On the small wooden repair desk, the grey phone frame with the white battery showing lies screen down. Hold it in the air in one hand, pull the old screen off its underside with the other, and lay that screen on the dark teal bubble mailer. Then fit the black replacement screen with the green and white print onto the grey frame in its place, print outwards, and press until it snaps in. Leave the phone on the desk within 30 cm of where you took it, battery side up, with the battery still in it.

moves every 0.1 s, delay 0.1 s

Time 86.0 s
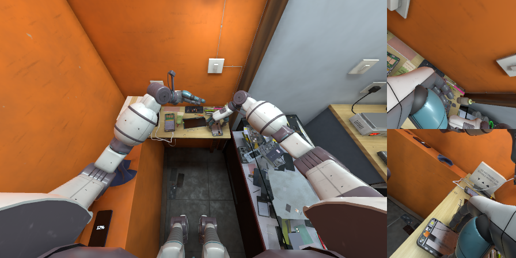C556 R542685381498600500401498489075t522511653i530606655m506606654e616619289 L510631388594533498521434428066t521485653i530399655m506399655e401637280

hold
R500497500
R500492500
R500482500
R500472499
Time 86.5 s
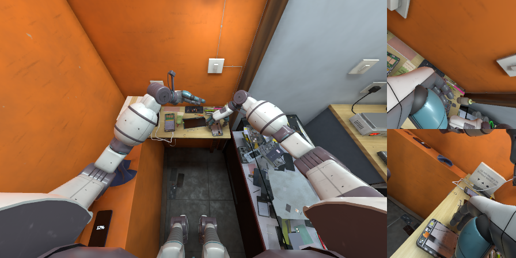C556 R542682380498600500401498489079t522508653i530608655m506607655e617618289 L510631388594533498521434428066t521485653i530399655m506399655e401637280

R502463496
R504460490
R508462481
R511466474499500500500
R513472471
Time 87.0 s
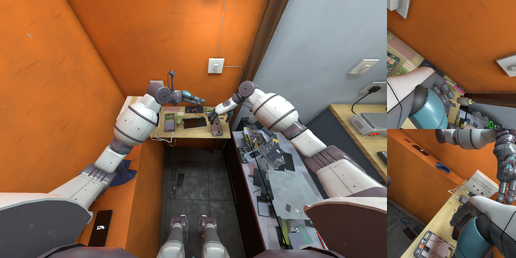C556 R544663375498600501401499489079t521508653i530608655m506608655e627613284 L509631388594533498521434428066t521485653i530399655m506399655e401637280

R511477473
R509482478
R507487485
R504493492
hold
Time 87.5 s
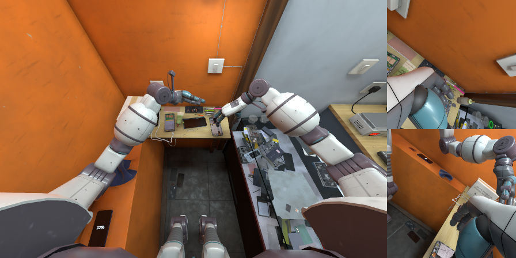C556 R549652363498600501401499489079t521508653i530608655m506608655e635609277 L509631388594533498521434428066t521485653i530399655m506399655e401637280

hold
hold
hold
hold
hold
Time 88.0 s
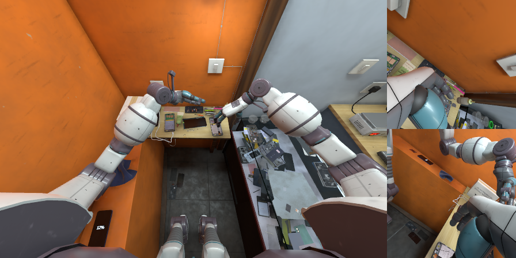C556 R549652363498600500401498489079t521508653i530608655m506608655e635609277 L510631388594533498521434428066t521485653i530399655m506399655e401637280

hold
hold
hold
hold
hold
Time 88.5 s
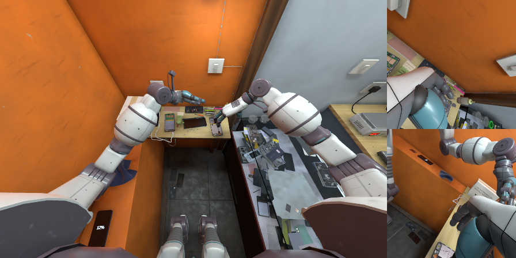C556 R549652363498600500401498489079t521508653i530608655m506608655e635609278 L510631388594533498521434428066t521485653i530399655m506399655e401637280

done
